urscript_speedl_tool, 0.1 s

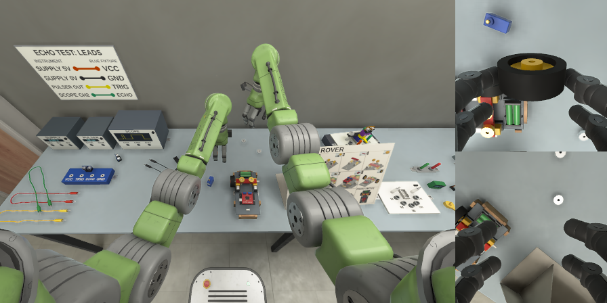R 120 517 582, -1 100 0, 68 0 74, 57, tips 19 -37 146, 18 37 146, -18 37 146, -18 -37 146. L -31 626 487, 0 100 -1, 0 1 100, 50, tips 19 33 146, 18 -33 148, -18 -44 147, -18 45 147. Base. Head 0 52. Camera 1604, 0 79 62, 100 0 0

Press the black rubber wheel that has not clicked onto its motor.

speedl(in_tool([0.002, -0.005, -0.002, 0.00, 0.00, 0.00]), a=5) # right
rq_move(139) # right
set_thumb([0.000, 0.000, 0.000]) # right
set_index([0.000, 0.000, 0.000]) # right
set_middle([0.000, 0.000, 0.000]) # right
set_ring([0.000, 0.000, 0.000]) # right
speedl(in_tool([0.005, -0.003, -0.001, 0.00, 0.00, 0.00]), a=5) # left
rq_move(184) # left
set_thumb([0.000, 0.000, 0.000]) # left
set_index([0.000, 0.000, 0.000]) # left
set_middle([0.000, 0.000, 0.000]) # left
set_ring([0.000, 0.000, 0.000]) # left
set_base([0.004, -0.149, 0.01])
set_head([0.00, 0.00])
